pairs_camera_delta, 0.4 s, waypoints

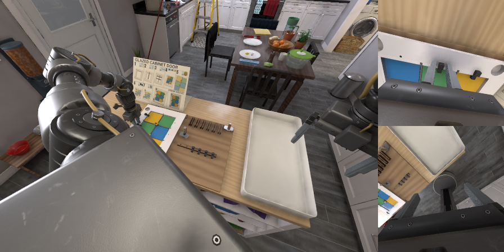R 319 66 352, 0 64 77, 67 57 -48, 110. L -324 -17 912, 0 64 77, 34 -72 60, 24. Base. Head 48 50. Camera 1616, 0 -64 -77

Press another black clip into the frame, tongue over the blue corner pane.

R: position x=+0 y=+0 z=+0 | L: position x=+39 y=+0 z=-27 rotation rx=-0.5 ry=+6.1 rz=+7.9 | base forward=+0 left=+0 turn_left=+0.0 | head pan=-0.1 tilt=+0.0
